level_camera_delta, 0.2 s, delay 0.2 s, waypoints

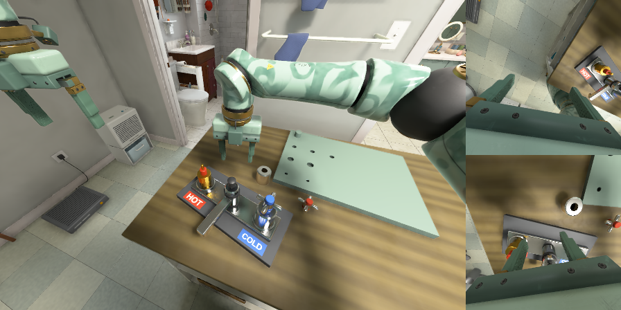R 11 304 318, 1 100 0, 99 -1 -14, 64. L -339 169 284, 0 100 0, 100 0 -8, 110. Base. Camera 441, 0 69 73, 100 0 0

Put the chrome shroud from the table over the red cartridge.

R570540520500464500500 L500499499500500500500 B500500500
